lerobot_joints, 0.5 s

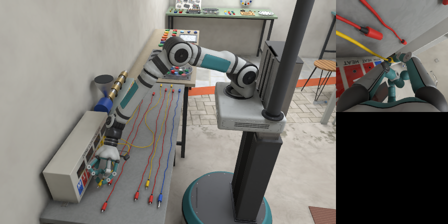R joints -25 61 81 -97 -40 54, 640 441 59, 11 74 -66, 9 65 75, 38, tips 0 28 100, 11 0 144, 16 22 107, -16 21 108, -11 -1 143. Torso joints 736. Base. Camera 290 1096 872, 9 -82 -56, -99 -11 0
{"j1.pos": -24.6, "j2.pos": 60.7, "j3.pos": 81.5, "j4.pos": -97.2, "j5.pos": -39.5, "j6.pos": 53.7, "grip.pos": 24, "thumb_x.pos": 0.0, "thumb_y.pos": 28.0, "thumb_z.pos": 99.5, "index_x.pos": 11.4, "index_y.pos": 0.5, "index_z.pos": 143.9, "middle_x.pos": 15.6, "middle_y.pos": 21.5, "middle_z.pos": 107.4, "ring_x.pos": -16.2, "ring_y.pos": 21.4, "ring_z.pos": 107.8, "little_x.pos": -10.8, "little_y.pos": -0.6, "little_z.pos": 143.4, "t1.pos": 736.3, "forward.pos": 0.0, "left.pos": 0.0, "turn_left.pos": 0.0}

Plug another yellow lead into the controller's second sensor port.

{"j1.pos": -24.2, "j2.pos": 50.2, "j3.pos": 104.0, "j4.pos": -50.9, "j5.pos": -33.6, "j6.pos": 24.8, "grip.pos": 24, "thumb_x.pos": 0.0, "thumb_y.pos": 27.8, "thumb_z.pos": 100.2, "index_x.pos": -7.1, "index_y.pos": 1.2, "index_z.pos": 132.5, "middle_x.pos": 16.0, "middle_y.pos": 21.4, "middle_z.pos": 107.8, "ring_x.pos": -16.3, "ring_y.pos": 21.5, "ring_z.pos": 107.9, "little_x.pos": 6.5, "little_y.pos": 0.8, "little_z.pos": 132.1, "t1.pos": 736.2, "forward.pos": 0.1, "left.pos": 0.0, "turn_left.pos": 0.0}
